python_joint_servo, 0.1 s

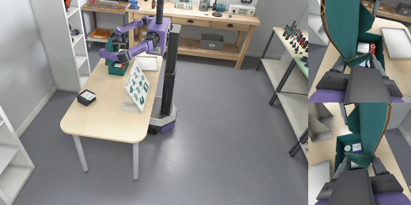R joints 65 48 97 92 -42 -59 -55, 513 -67 189, -3 79 -61, 100 4 0, 66. L joints 77 58 81 97 -32 -51 -63, 505 121 189, 3 -79 -62, -100 -4 0, 67. Torso joints 797. Base. Camera -244 1954 1315, 11 -74 -66, -98 -19 6
right.servo_j([1.143, 0.837, 1.695, 1.608, -0.732, -1.031, -0.951])
right.gripper.move(0.066)
left.servo_j([1.349, 1.004, 1.414, 1.701, -0.564, -0.895, -1.102])
left.gripper.move(0.067)
torso.move(0.797)
base.move(0.000, 0.000, 0.000)

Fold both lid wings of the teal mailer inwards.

right.servo_j([1.143, 0.836, 1.694, 1.609, -0.735, -1.027, -0.949])
left.servo_j([1.349, 1.002, 1.414, 1.699, -0.562, -0.896, -1.102])
left.gripper.move(0.066)
base.move(0.000, 0.000, 0.001)
